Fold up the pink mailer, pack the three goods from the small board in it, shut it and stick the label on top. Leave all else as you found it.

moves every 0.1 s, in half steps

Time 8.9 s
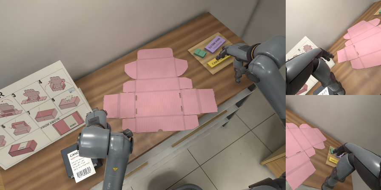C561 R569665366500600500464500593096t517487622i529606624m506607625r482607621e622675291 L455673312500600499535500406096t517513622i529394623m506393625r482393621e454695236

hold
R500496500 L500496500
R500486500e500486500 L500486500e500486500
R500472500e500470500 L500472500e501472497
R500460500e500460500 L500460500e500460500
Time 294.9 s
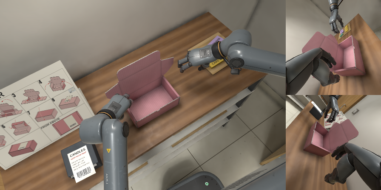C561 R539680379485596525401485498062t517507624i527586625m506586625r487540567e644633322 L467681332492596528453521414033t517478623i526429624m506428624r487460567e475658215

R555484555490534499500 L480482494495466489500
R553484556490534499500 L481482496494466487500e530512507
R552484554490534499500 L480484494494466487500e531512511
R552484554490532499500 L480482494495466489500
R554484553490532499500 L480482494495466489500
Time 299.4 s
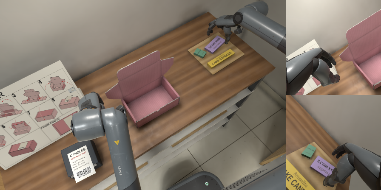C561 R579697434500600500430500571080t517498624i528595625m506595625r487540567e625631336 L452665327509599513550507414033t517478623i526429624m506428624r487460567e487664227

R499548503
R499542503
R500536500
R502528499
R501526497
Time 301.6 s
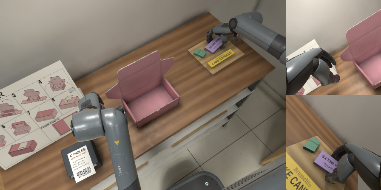C561 R578708435500600500429500571053t516510623i527580625m506579624r487540567e617632337 L452665327509599513550507414033t517478623i526429624m506428624r487460567e487664227

Rm500495500
Rt500505500i500495499m500496500
Rt501500500i499494500m500501500
hold
Rt501505500i500499500m500498500r500500499
Rt500514499i500496499m500493499r500500497
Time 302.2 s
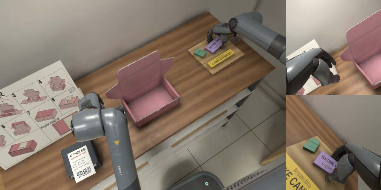C561 R578708435500600501429499571050t517511623i526576625m506577625r487540567e617632337 L452665327509599513550507414033t517478623i526429624m506428624r487460567e487664227

Rt501522498i499492499m500490498
R501490497t501522497i499491498r500500497
R499462498t501522497i499490499m500490498r500500497
R493438493i499489498m500489497r500500497
R484430475500502500500r500500497
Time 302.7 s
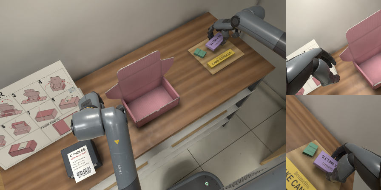C561 R577699433500600500430500571047t516513624i526576625m506576625r487540562e623632336 L452665328509599513550507414033t517478623i526429624m506428624r487460567e487664227

R466442451500504500500r500500497e559502474
R448466431500506500500
R438484419498508501500r500501497
R436490415498508501500
R433490415500506500500
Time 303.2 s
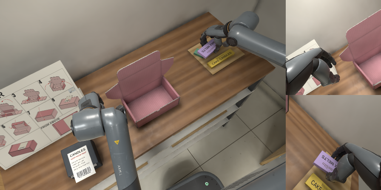C561 R563691413500600500434500576047t516513624i526576625m506576625r487541557e635636327 L452665327509599513550507414033t517478623i526429624m506428624r487460567e487664227

R435492414500506500500r500501499
R435492414498508501500
R435492414498508501500
R436492415500508500500
R433492415500506500500
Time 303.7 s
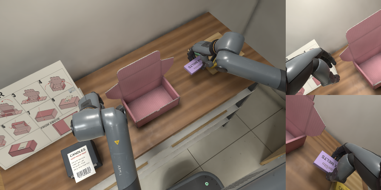C561 R545689389500600501440500580047t516513624i526576625m506576625r487542557e634645318 L452665327509599513550507414033t517478623i526429624m506428624r487460567e487664227

R432490413498506501500
R435490414500508500500
R435492418499508498500
R432494420497506499500
R428494430500504500500e451520494
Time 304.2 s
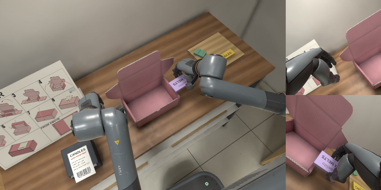C561 R527687366500600500446500584047t516513624i526576625m506576625r487542557e624653312 L452665327509599513550507414033t517478623i526429624m506428624r487460567e487664227

R423496440500504500500e442516499
R419500452t503522496r500501500e433512503
R417502461500502500500e428508503
R416502466500502500500e426504503
R416502466498502501500e425500501
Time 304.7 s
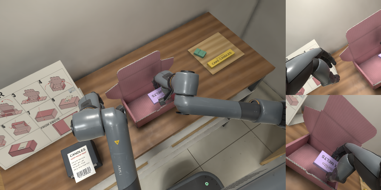C561 R504687354500600500448500586047t517513623i526576625m506576625r486543557e605656312 L452665327509599513550507414033t517478623i526429624m506428624r487460567e487664227

R419502467e428496503
R419504467500502500500e434480524
R432520472e451470539
R456548483e473482520
R478568493e487500499
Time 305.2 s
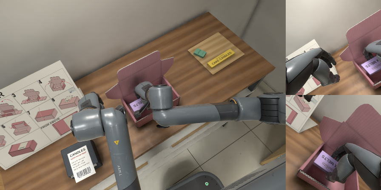C561 R487694347501600500450501586047t517513623i526576625m506576625r486543557e590652317 L451665327509599513550507414033t517478623i526429624m506428624r487460567e487664227

R495574496e497508488
R502566499e501508487
R502548499e501506490
R502532499e500504493
R503526501e501502494
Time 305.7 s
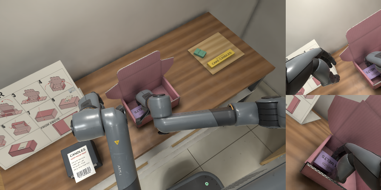C561 R486708346500600500449501586047t517513623i526576625m506576625r486543557e589653315 L452665327509599513550507414033t517478623i526429624m506428624r487460567e487664227

R501518502e501502497
Re500502500
R502504499
hold
R502504499500502500500
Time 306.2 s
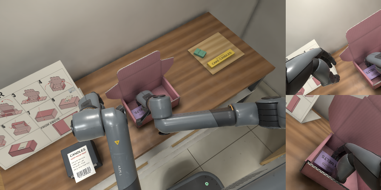C561 R487709347500600500450500586047t517513623i526576624m506576624r486543557e589654314 L452665327509599513550507414033t517478623i526429624m506428624r487460567e487664227

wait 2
Rt501511499i500495499m500495499
R500504500t500499500i500499500m500499500
Ri500501500m500501500
Rt500499500i500502500m500502500
Rt500499500i500503500m500503500
Rt500498500i500503500m500503500
Rt501492500i501510500m500511500r500499504
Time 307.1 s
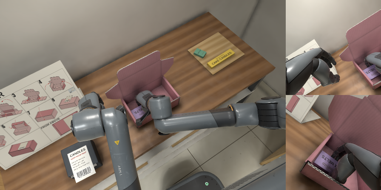C561 R486710347500600500450500587052t516510623i526579624m506579624r486543557e589654314 L452665327509599513550507414033t517478623i526429624m506428624r487460567e487664227

Rt501489500i501514500m500514500r500499505
Rt501489500i501513500m500514500r500499505
Ri501506500m500510500r500499505
Ri500499500r500499505
Rt501500500i500499500m500501500r500499504
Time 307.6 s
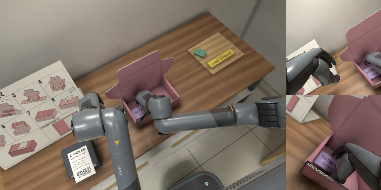C561 R486710347500600500450500587072t517503624i528592625m506591624r487541565e589654314 L452665327509599513550507414033t517478623i526429624m506428624r487460567e487664227

Rt500507500i500497500m500496500r500500501
Rt501515500i500494501m500492500r500500497
Rt501521499i499491501m500488499
Rt501517499m500493499r500500497
R501504502t500492499i500503499m500506500r500500503
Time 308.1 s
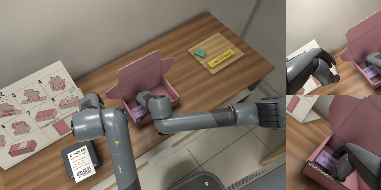C561 R486709346500600500450500587050t517517624i527584626m506582624r487541563e589654314 L452665327509599513550507414033t517478623i526429624m506428624r487460567e487664227

Rt500485500m500508501
R501500502t500483500i501506499m500507501
R502496499t500488500m500502501r500500501
R502496499t500496499i500501500m500501500
Rt500499499
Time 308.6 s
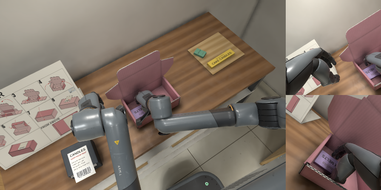C561 R487709346500600500450500587070t517503623i527590624m506588625r487541567e589654314 L452665327509599513550507414033t517478623i526429624m506428624r487460567e487664227

Rt500500499i500499500
R500498500t500499500
Rt500499500
hold
Rt499500500
hold
R500498500t500501500
Rm500501500
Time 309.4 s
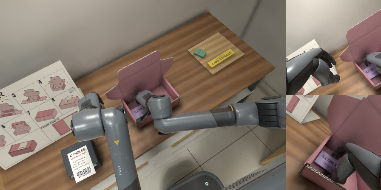C561 R487709346500600500450500587069t516503623i527589624m506589625r487541567e589654314 L452665327509599513550507414033t517478623i526429624m506428624r487460567e487664227

hold
hold
R500472500
R500440500
R502418499
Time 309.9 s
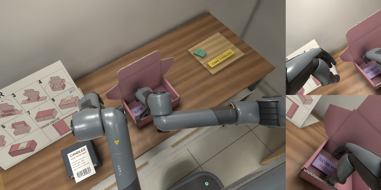C561 R487700346500600500450500587069t517504623i527589624m506590625r487541567e589653315 L452665327509599513550507414033t517478623i526429624m506428624r487460567e487664227

R509412503m500499500e506488520
R536426515500504500500e527492520
R566452529500508500500e551500512
R588476536499510498500e567504504
R594488539499512498500e574502500
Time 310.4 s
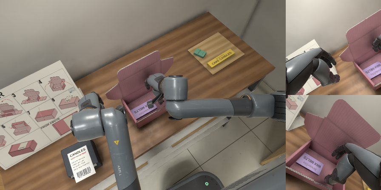C561 R502686353500600500455500590069t517504623i527589624m506589625r487541567e600652319 L452665327509599513550507414033t517478623i526429624m506428624r487460567e487664227

R597492540500512500500e577500498
R595492541500512500500e575498494
R594494546499516498500e568494494
R586496552499520498500
R574502562502526499500
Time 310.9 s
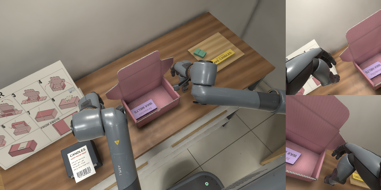C561 R527684366499600500470500595069t517504623i527589624m506589625r487541567e619651317 L452665327509599513550507414033t517478623i526429624m506428624r487460567e487664227

R560506571502532499500
R548508574499536498500
R540508572499536498500
R538510570502536499500e484492515
R538508570502536499500e483490518
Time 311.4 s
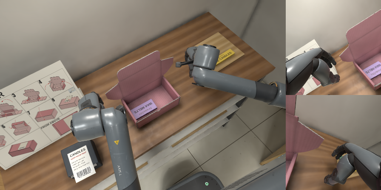C561 R539686386500600500503500600069t517504623i527589624m506589625r487541567e619650319 L452665327509599513550507414033t517478623i526429624m506428624r487460567e487663227

R538508570500536500500e479492519
R537508571500536500500
R537508571502536499500
R538508570502534499500
R538508570503534501500
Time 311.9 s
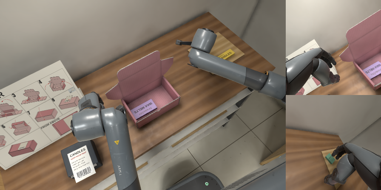C561 R549689406500600499537501593069t517504623i527589624m506589625r487541567e611648325 L452665327509599513550507414033t517478623i526429624m506428624r487460567e487664227

R538508570503536501500
R537508569500536500500
R535508565500532500500
R522504541502520499500
hold
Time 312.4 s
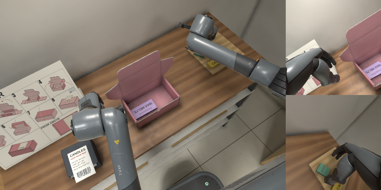C561 R557691422500600499560500580069t517504623i527589624m506589625r487541567e601642331 L452666328509599513550507414033t517478623i526429624m506428624r487460567e487664227

hold
hold
R503524501t500501500i500499500
R504548502t500506500i500497500m500498500
R503552501500498500500t500502500i500498500
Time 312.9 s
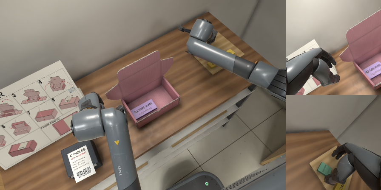C561 R558697422500600500559500580064t517507623i527587624m506588625r487541567e600642331 L452665327509599513550507414033t517478623i526429624m506428624r487460567e487664227

R502548499t500501500
R502542499
R502534499
R500528500
R500524500e497498502
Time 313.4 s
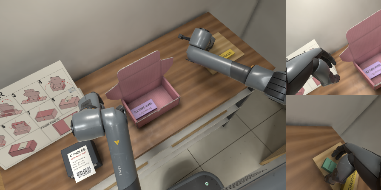C561 R558707422500600500559500581064t517507623i527587624m506587625r487541567e597643330 L452665327509599513550507414033t517478623i526429624m506428624r487460567e487664227

R500514500
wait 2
L500500500
Rt500503500i500496500m500497500
Rt500505500i499494500m500495500
Rt500505500i499494500
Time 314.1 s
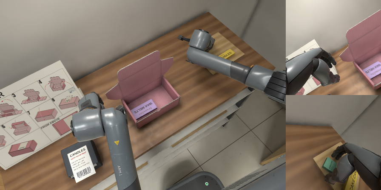C561 R558708422501600501559499581059t517509623i527583624m506586624r487541567e597643330 L452665327509599513550507414033t517478623i526429624m506428624r487460567e487664227

Rt500505500i499495500m500495500
Rt500501500i500495500m500495500
Rt500499500i500495500m500495500
Ri500495500m500495500
Rm500496500
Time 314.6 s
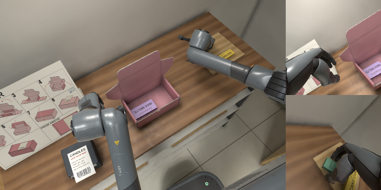C561 R558708422500600501559499581051t517510623i526577624m506578624r487541567e597643330 L452665327509599513550507414033t517478623i526429624m506428624r487460567e487664227

Ri500495500m500496500
Rm500496500
Ri500495500m500496500
Ri500495500m500496500
Rm500496500
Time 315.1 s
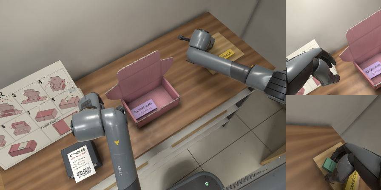C561 R558708422500600501559499581047t517509623i526573625m506572624r487541567e597643330 L452665327509599513550507414033t517478623i526429624m506428624r487460567e487664227

Ri500495500m500496500
Ri500495500m500496500
Ri499494500m500496500
Ri499494499m500496500
Ri499493499m500496500
